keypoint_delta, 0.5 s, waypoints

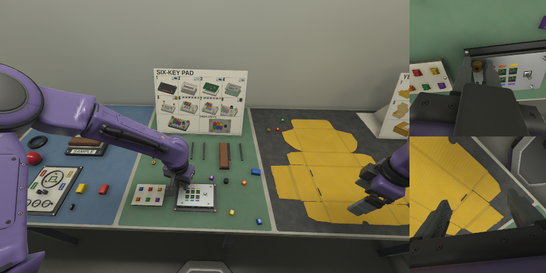R 446 484 198, 0 100 0, -66 0 -75, 94. L -86 599 290, 0 100 0, 94 0 -34, 23. Base. Camera 636, 0 75 66, 100 0 0

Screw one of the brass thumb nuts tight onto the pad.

R500500500 L499499500483501552519501450 B500500500
